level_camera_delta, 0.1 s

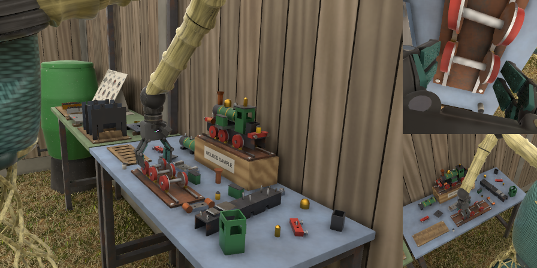R -162 422 1200, 0 100 0, -86 0 -51, 92. Base. Camera 484, 0 26 97, 100 -2 0

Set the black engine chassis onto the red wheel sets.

R500494499 B500500500
